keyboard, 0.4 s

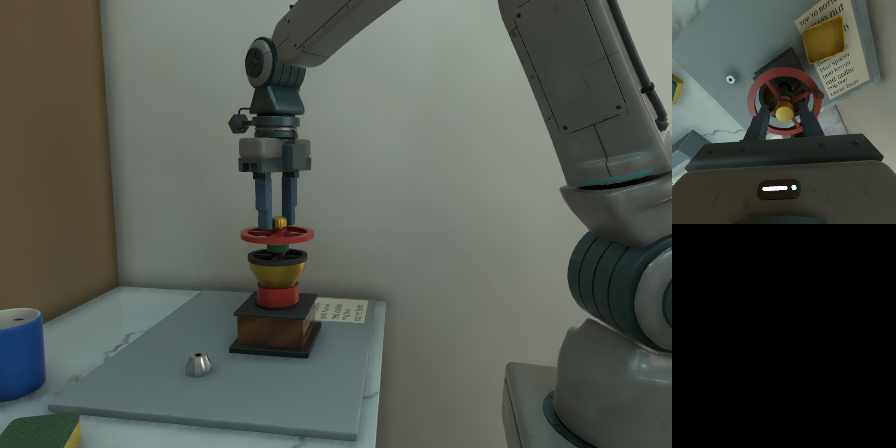R -88 110 681, 0 100 0, 57 0 82, 42. Camera 316, 0 17 99, 100 -1 0

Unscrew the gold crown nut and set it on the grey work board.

> x26
